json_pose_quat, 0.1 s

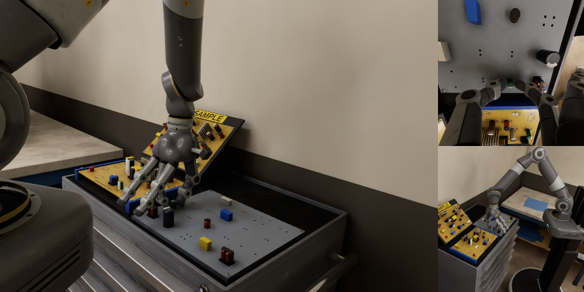R 552 -30 26, -6 3 -100, -87 48 7, 16, tips 0 -21 176, 30 120 161, 0 18 178, -30 125 157. Base. Camera -177 -329 378, 93 25 -26, 27 -96 5
{"arm": {"position": [0.552, -0.030, 0.026], "rotation": [0.018, 0.508, -0.860, -0.029], "gripper": 0.016, "thumb": [0.000, -0.021, 0.176], "index": [0.030, 0.120, 0.161], "middle": [0.000, 0.018, 0.178], "ring": [-0.030, 0.125, 0.157]}, "base": [0.000, 0.000, 0.000]}

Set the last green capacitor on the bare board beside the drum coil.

{"arm": {"position": [0.552, -0.030, 0.027], "gripper": 0.007, "thumb": [0.000, -0.016, 0.176], "index": [0.030, 0.124, 0.157], "middle": [0.000, 0.012, 0.178]}}
